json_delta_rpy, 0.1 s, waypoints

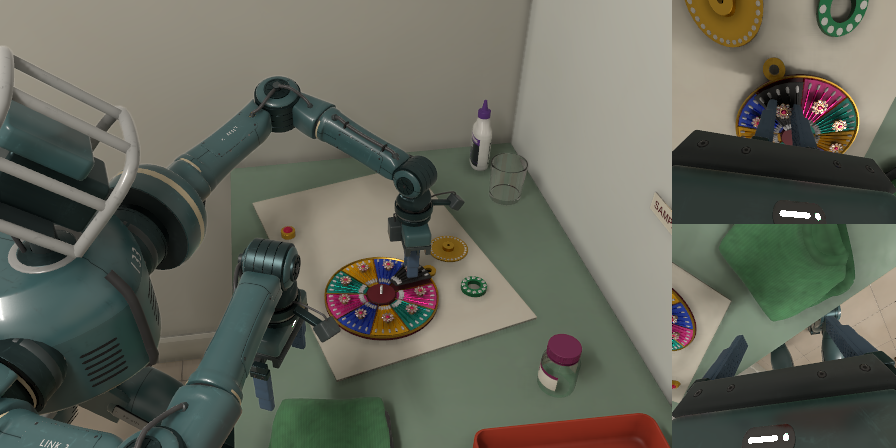R 349 45 153, 0 0 -100, 0 -100 0, 110. L 443 440 47, 0 0 -100, 42 -91 0, 21. Base. Camera 672 -567 963, -28 73 -62, 94 33 -3

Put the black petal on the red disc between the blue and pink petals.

{"left": {"position": {"x": 0.3, "y": -0.5, "z": -5.9}, "grip": 0.17}, "base": {"forward": -0.5, "left": -0.1, "turn_left": 0.0}}
